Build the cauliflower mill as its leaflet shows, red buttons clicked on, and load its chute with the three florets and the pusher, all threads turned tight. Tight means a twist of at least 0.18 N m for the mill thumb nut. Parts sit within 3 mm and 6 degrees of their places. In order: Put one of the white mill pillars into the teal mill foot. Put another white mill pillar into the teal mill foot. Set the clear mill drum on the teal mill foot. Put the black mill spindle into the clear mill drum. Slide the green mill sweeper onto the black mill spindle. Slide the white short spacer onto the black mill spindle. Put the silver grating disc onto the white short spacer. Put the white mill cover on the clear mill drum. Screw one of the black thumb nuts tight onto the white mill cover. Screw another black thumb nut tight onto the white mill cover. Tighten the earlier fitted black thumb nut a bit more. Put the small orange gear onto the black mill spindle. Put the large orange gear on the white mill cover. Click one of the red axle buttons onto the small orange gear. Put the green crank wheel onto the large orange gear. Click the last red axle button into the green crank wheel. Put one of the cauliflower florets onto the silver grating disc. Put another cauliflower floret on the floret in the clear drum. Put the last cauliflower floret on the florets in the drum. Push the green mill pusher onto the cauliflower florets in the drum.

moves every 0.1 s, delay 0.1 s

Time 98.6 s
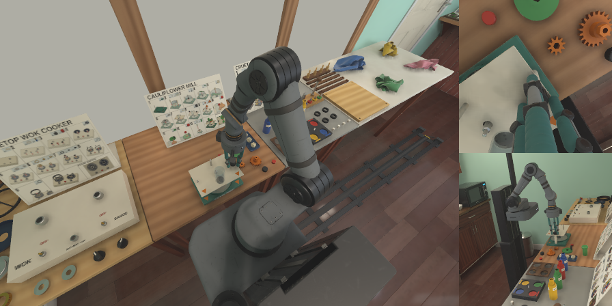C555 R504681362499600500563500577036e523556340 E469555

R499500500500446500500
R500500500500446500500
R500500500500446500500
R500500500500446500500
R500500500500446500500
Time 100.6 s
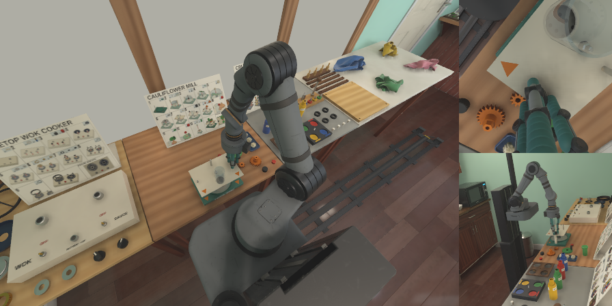C555 R504681362499600500410499457027e522554342 E469555

hold
hold
hold
R500500500500523500500e502501498
R500500500500545499500
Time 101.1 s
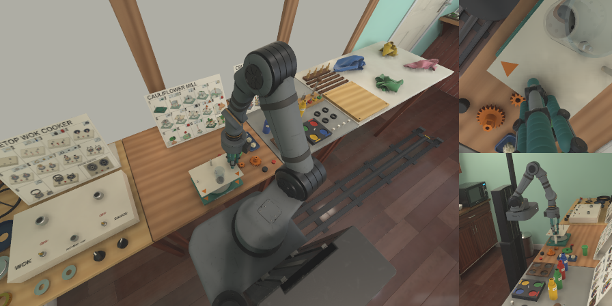C555 R504681362499600500408499460026e522554342 E469555

R500500500500554499500
R500500500500554500500e502501498
R500500500500554500500
R500500499500554499500
R499500499500554499500
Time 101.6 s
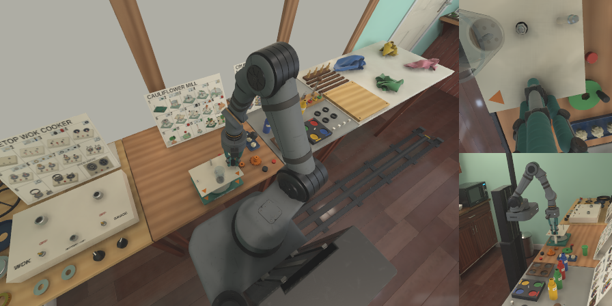C555 R504680362499600500416499555026e523554341 E469555

R499500499499554500500
R500500499499554500500
R500500499499555500500
R499500499500555500500
R499500499500554500500
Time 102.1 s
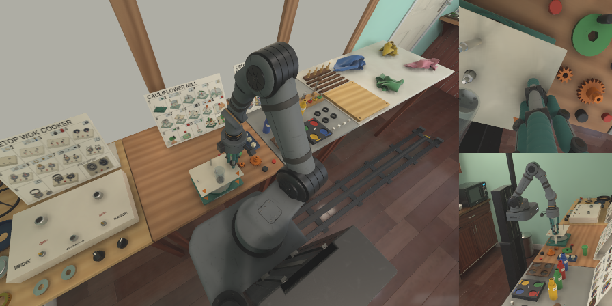C555 R504680362500600501512499599026e522554341 E469555

R499500499499554500500
R499500500499555500500
R499500500500555500500
R499500500500554500500
R499500500500554500500
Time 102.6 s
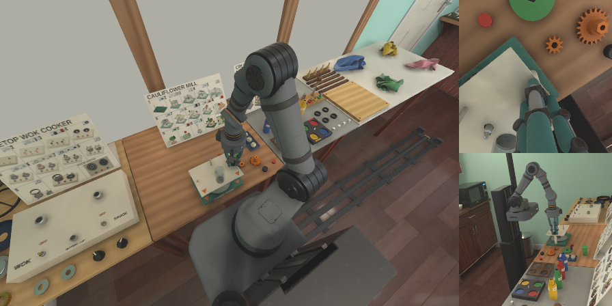C555 R504680362500600500586500552026e522554341 E469555

R499500500500554500500
R499500500500554500500
R499500500500555500500
R499500500500555500500
R499500500500554500500
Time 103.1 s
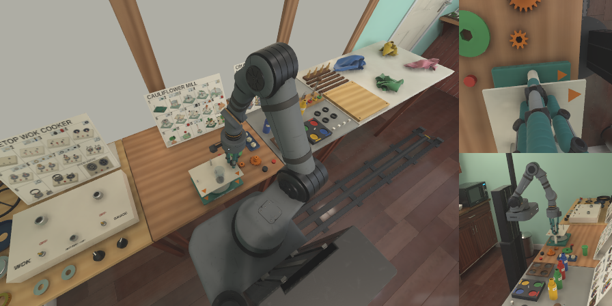C555 R504680362500600500589500455026e522555341 E469555

R499500500500554500500
R499500500500555500500
R499500500500555500500
R499500500500554500500
R500500500500554500500
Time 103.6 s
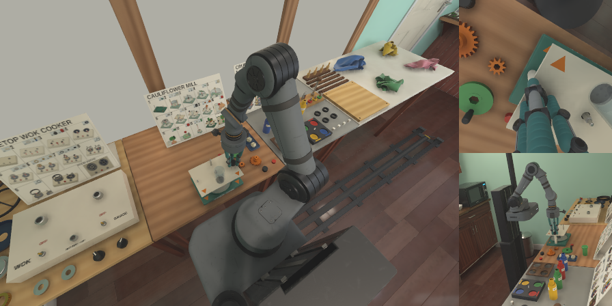C555 R504680362499600500500500400026e523555341 E469555

R500501500500554500500
R500501500500555500500
R500501500500551500500
R500501500500532500500
hold
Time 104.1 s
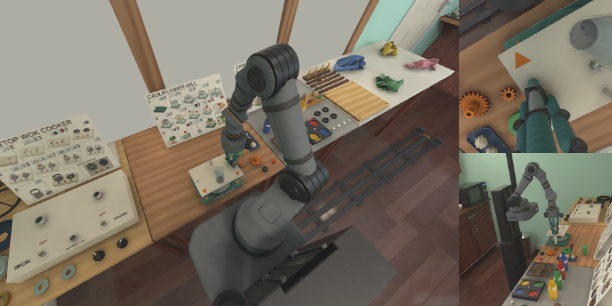C555 R504680362499600500425499434026e523555341 E469555

R500500500500502500500
hold
hold
R500500500500500500514
hold
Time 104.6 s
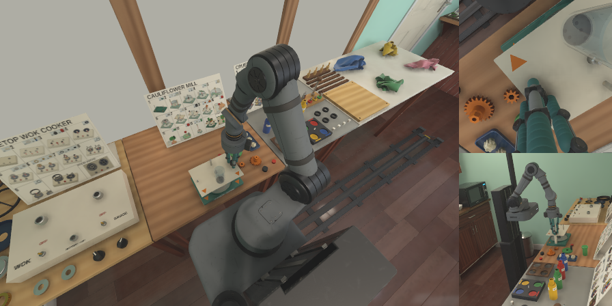C555 R504680362499600500422499437026e523555340 E469555

Re510514483
hold
hold
hold
hold
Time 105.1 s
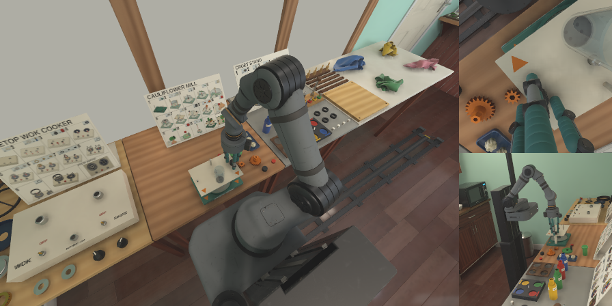C555 R504680363499600500422500437040e526558337 E469555

R500501500
R501500499500500500500
R500498499
R499487501e505495493
R501477501500498500500e511488487
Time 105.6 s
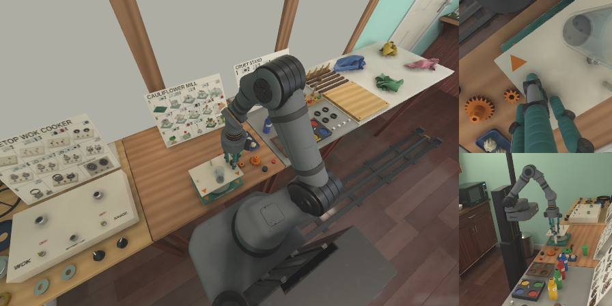C555 R504680362499600500422499437040e526558336 E469555

R507475500500488500500
R513481500500475500508
R519489503500462500500
R524496504500453500500
R526501504500449499500
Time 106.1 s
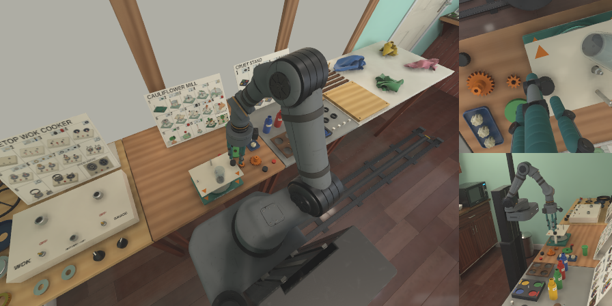C555 R510670363499600500455500411040e533552331 E469555

R527504503500448499500
R526506503500447500500
R526508503500447500500
R527509504500448500500
R527510504500448500500
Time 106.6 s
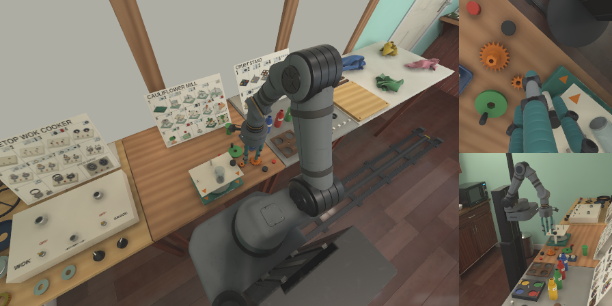C555 R526673365499600500557501418048e541552334 E469555

R526512503500448499500
R526514503501447499500
R526517503500447500500
R526520503500448500500e510509520
R525525504500450500500e510514523
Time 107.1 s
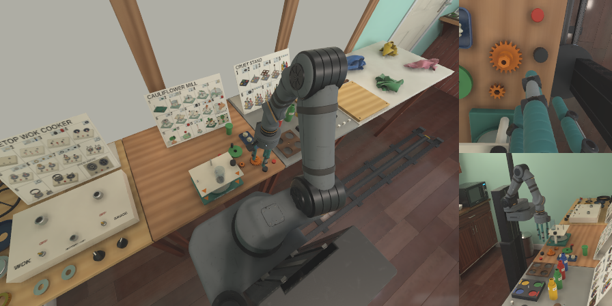C555 R540682367499600500600501501048e547556341 E469555

R522530504500455500500e510519524
R515530502501471500500
R507526500501487500500
R501516500
R499505500500499499500
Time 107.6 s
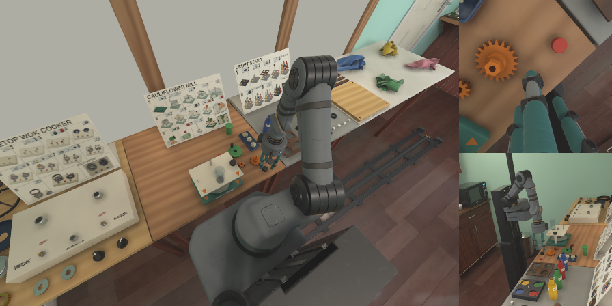C555 R547695368499600500589501545048e550565351 E469555

R500500500
hold
R500502500
R500510501
R500520502
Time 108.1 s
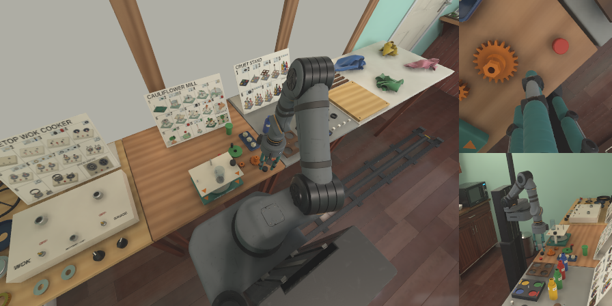C555 R547696368500600500589500545048e549565352 E469555

R501523501
R501519501
R501511500
hold
hold
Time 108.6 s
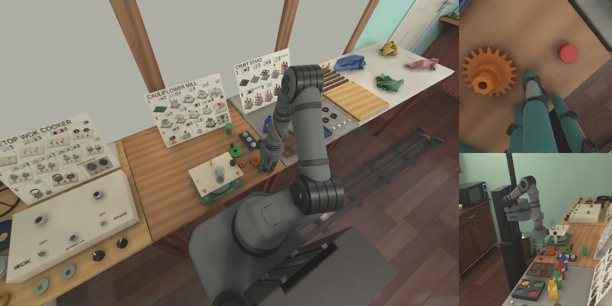C555 R547705369500600500589500545048e549574358 E469555

R500499500500500500466
hold
hold
hold
hold
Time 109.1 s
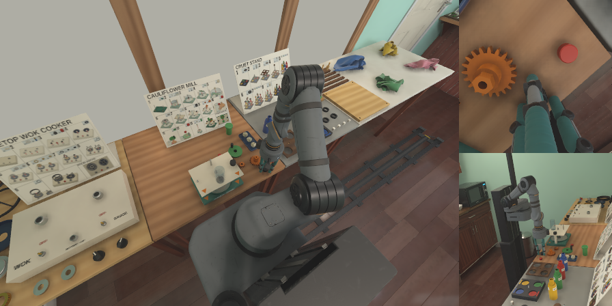C555 R547705369500600500589500545029e549573357 E469555

hold
hold
hold
hold
hold
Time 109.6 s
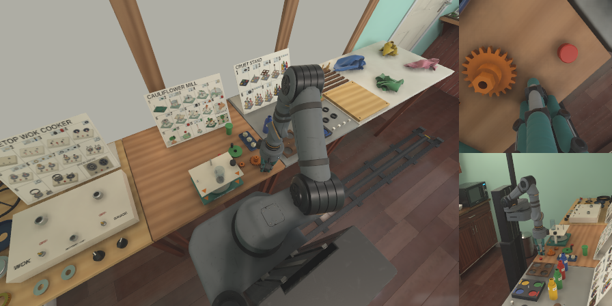C555 R547705369500600500589500545026e549573357 E469555

R499487500501499500500
R497472499501497500500
R491459496500490500500
R484453494499482500500
R476453492499474500500
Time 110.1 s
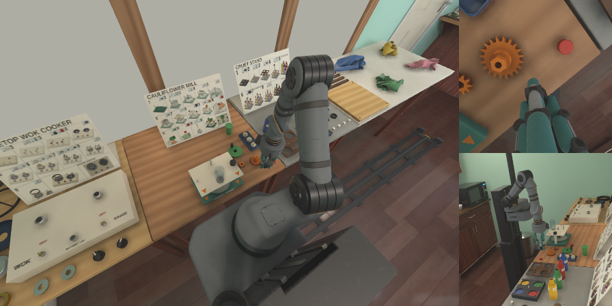C555 R543689368500600501582499558026e547560347 E469555

R470456489499467500500
R465460487499461500500
R462463486499458500500
R459466486499454500500
R456469485498452500500
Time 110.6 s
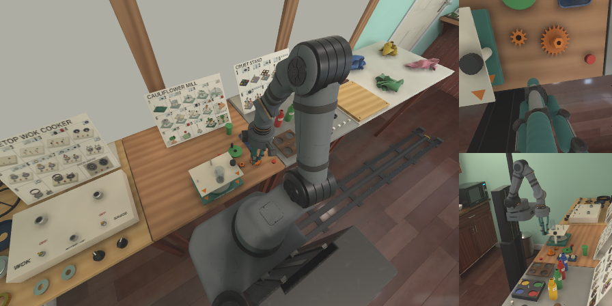C555 R527669362500600501532499595026e542547333 E469555

R454472484498450500500
R453475484499448500500
R453478483499447500500
R452481483499447500500
R452484484499447501500
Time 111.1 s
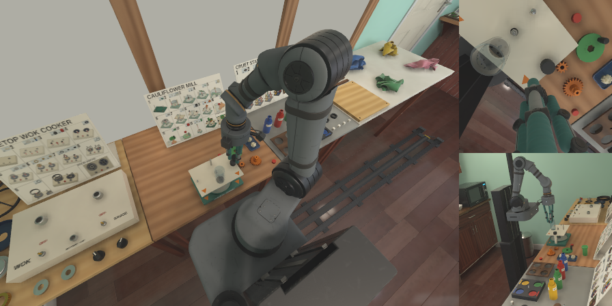C555 R503655353500600501443499582026e535542323 E469555

R452488484499448501500
R453492483499448500500
R453496483500448500500
R454503484500449500500
R457511485500452501500
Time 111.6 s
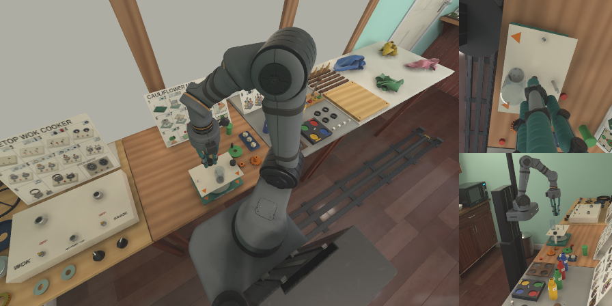C555 R476651343501600501401501489026e519542324 E469555

R466520488499462501500
R476527492499474501500
R488529496500486501500
R496527499
R501516500e496510500
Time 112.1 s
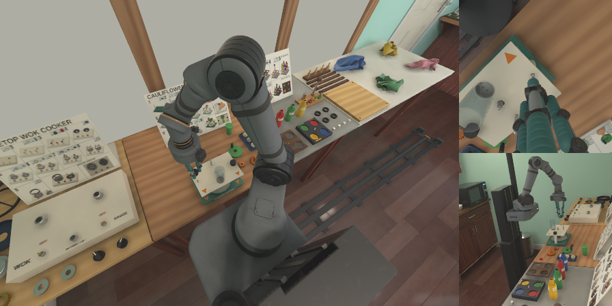C555 R464663339501600500414501448026e505546327 E469555

hold
hold
R500500500
R498503501500498500500
R499511500500489500500
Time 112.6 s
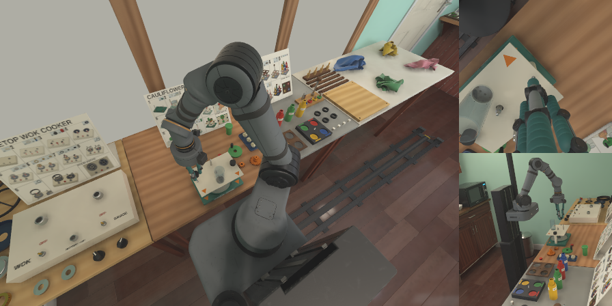C555 R465666339500600500414500449026e504549327 E469555

R500519500500481500500
R500522500500477500500
R500522500500478500500
R500517499500486501500
R500511499
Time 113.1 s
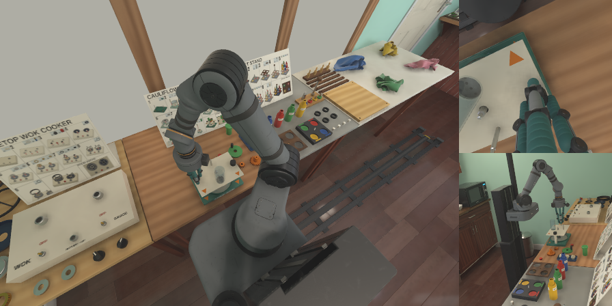C555 R464676339500600500437500423026e497553329 E469555

R501508500500499500500
R501511500
hold
hold
R499503500500522500500
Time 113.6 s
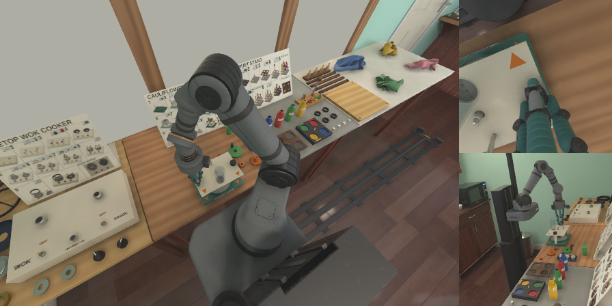C555 R464680339500600500438500421026e494555330 E469555

R499503500500544500500
R499503500500553501500e505503498
R499503500500554501500
R499503500500554500500
R499503500500554500500
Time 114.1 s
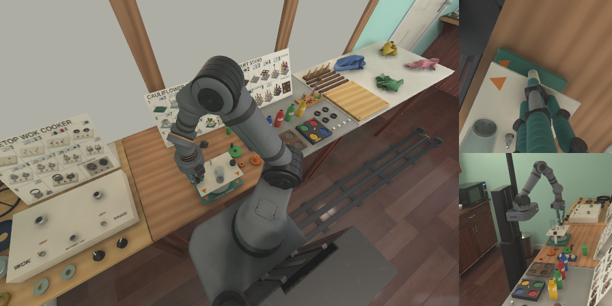C555 R464680339500600500400500499026e495556330 E469555

R499503500500554500500
R499503500500554500500e503505498
R499503501500554500500
R499503501500554500500
R499503501500554500500
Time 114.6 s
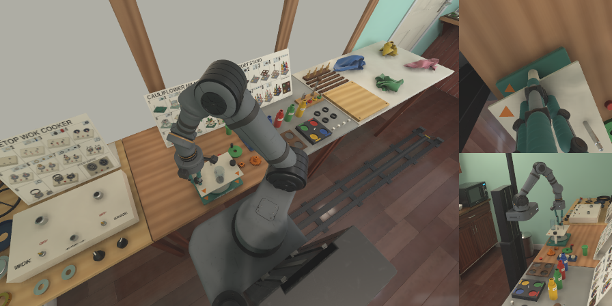C555 R464680339500600500444500583026e497558329 E469555

R499503501500554500500
R499503501500554500500e505506497
R499503501500554500500
R500503501501554500500
R500503501500554500500
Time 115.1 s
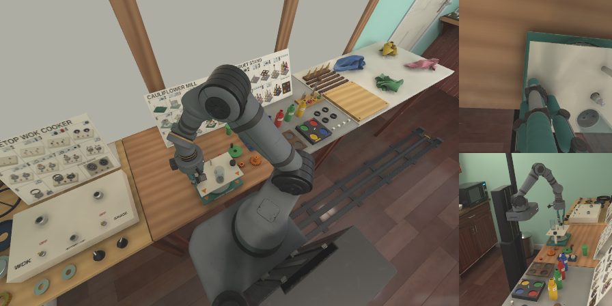C555 R464680339500600500529500596026e498559328 E469555

R500503501500554500500
R500503501501554500500
R500503501500555500500
R500503501500554500500e505507496
R500503501500554500500
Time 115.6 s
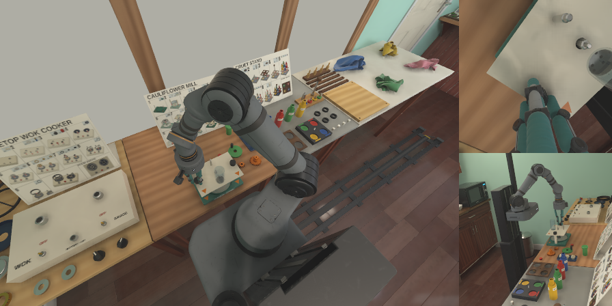C555 R464680339499600500598501519026e501561326 E469555

R500503501500554500500
R500503501500554499500
R500503501500554499500
R500503500500554500500
R500503500500554500500
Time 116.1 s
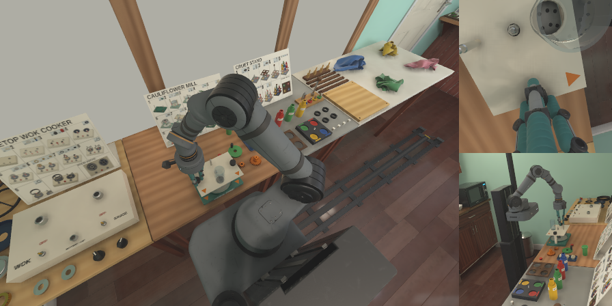C555 R464680339499600500577501436026e502563325 E469555

R500503500500554500500e497502501
R500503500500554500500
R500503500500554500500
R500503500500551500510
R500503500500533500500
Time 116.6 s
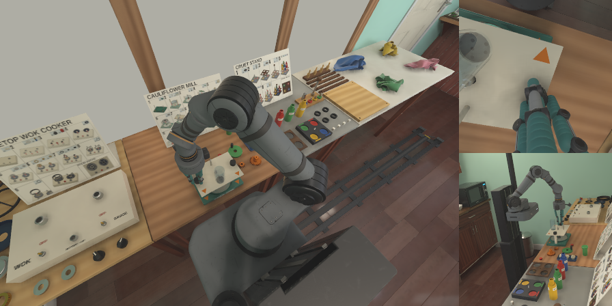C555 R464680339499600500490500401027e503563324 E469555

hold
hold
R500499500500500500500
hold
hold
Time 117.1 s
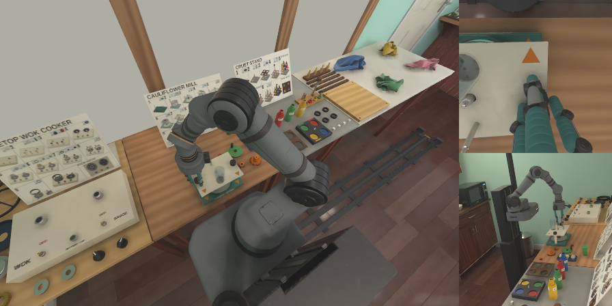C555 R464680339499600500470500405036e503564324 E469555

R499500500500478500500
R500500500500456500500
R500500501500447500500
R500500500500447500500
R500500500500447500500
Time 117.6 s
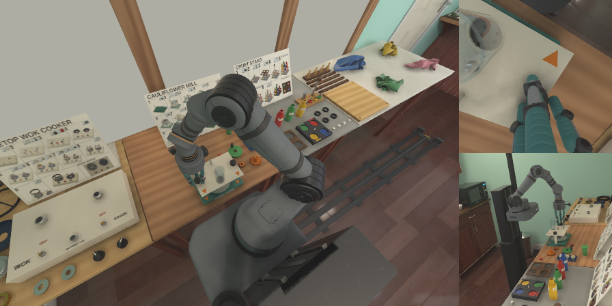C555 R464680339499600500530500405036e502563325 E469555

R500500500500447500500
R500500500500447500500
R500500500500447499500
R500500500500447499500
R500500500500447500500
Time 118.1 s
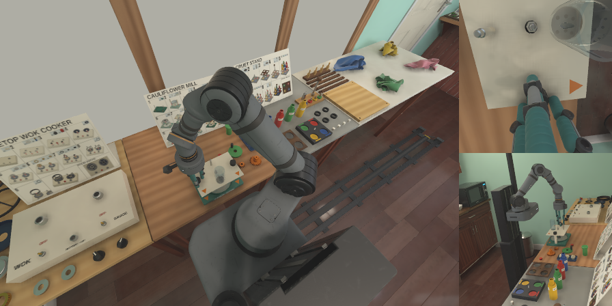C555 R464680339500600500598500483036e499560327 E469555

R500500500500447500500e500499500
R500500500500447500500
R500500500500447500500
R500500500500447500500
R500500500500447500500
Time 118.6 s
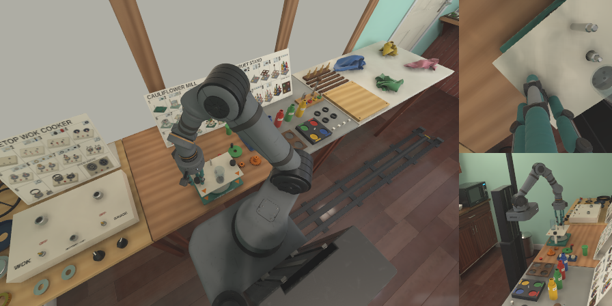C555 R464680339499600500569500573036e498559328 E469555

R500500500500447499500
R500500500500447499500
R500500500500447500500
R500500500500447500500
R500500500500447500500e498500501
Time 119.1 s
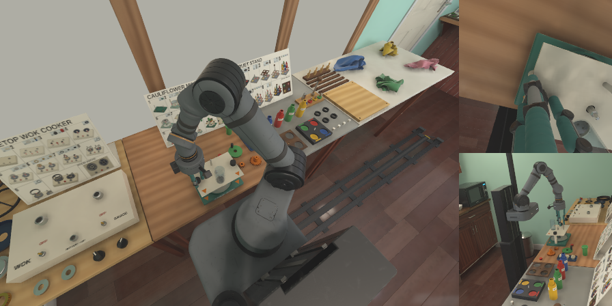C555 R464680339499600500477500597036e496557329 E469555

R500500500500447500500
R500500500500447500500
R500500500500447500500
R500500500500447499500
R500500500501447500500
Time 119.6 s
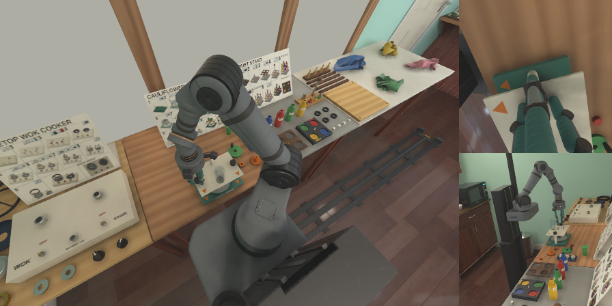C555 R464680339499600500410499544036e495556330 E469555

R500500500501447500500
R500500500500447500500
R500500500500447500500e500500500
R500500500500447500500
R501500500500450500500
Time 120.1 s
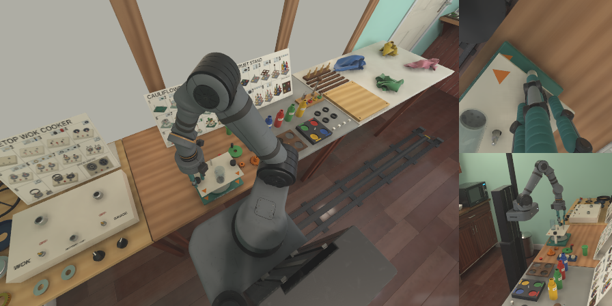C555 R464680339499600500414499449036e494555330 E469555

R500500500500469500500
R499500500500489500500
hold
R500500500500500500478
hold
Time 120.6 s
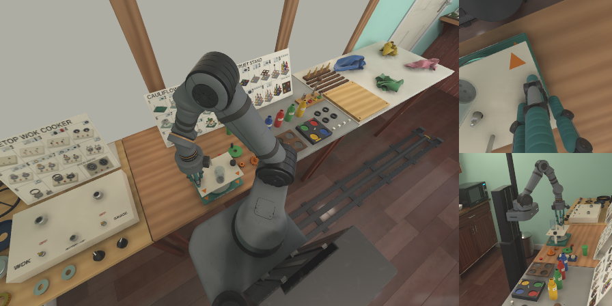C555 R464680339499600500439499421036e493555331 E469555

hold
hold
hold
hold
hold
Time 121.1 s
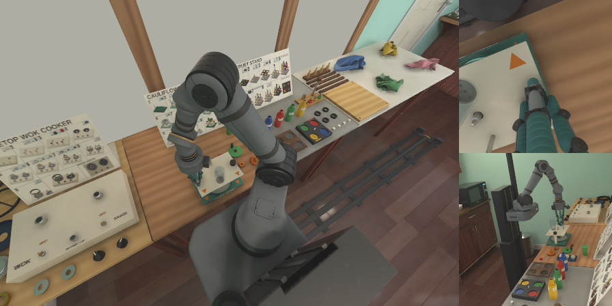C555 R464680339499600500439499421026e493555331 E469555

hold
R500500500500522500500
R500500500500544500500
R500500500500553500500
R499500500500553500500e504502498
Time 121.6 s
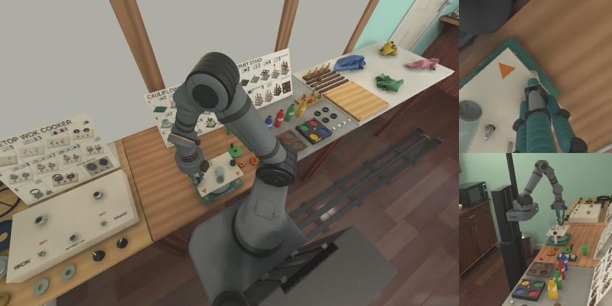C555 R464680339499600500408499461026e493555331 E469555

R499500500500553500500
R499500500500553500500
R499500500500553500500
R499500500500553500500
R499500500500553500500e504504498
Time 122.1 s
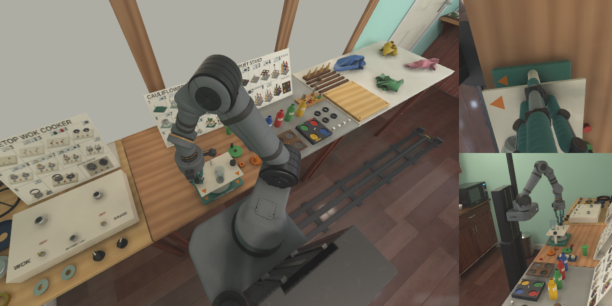C555 R464680339500600500417500555026e494556330 E469555

R499500500500553500500
R499500500500553500500
R499500500500553500500
R499500500500554500500
R499500501500554500500
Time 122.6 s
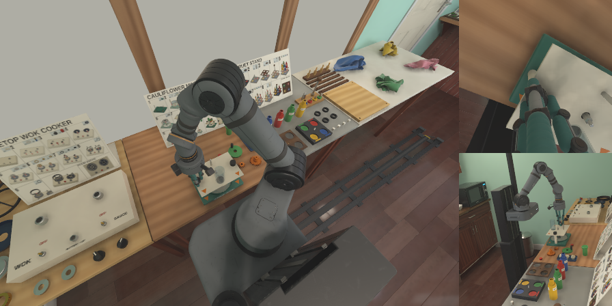C555 R464681339500600500490500600026e496557329 E469555

R499500501500553500500
R499500501500553500500e505503498
R499500501500553500500
R499500501500553500500
R499500501500553500500
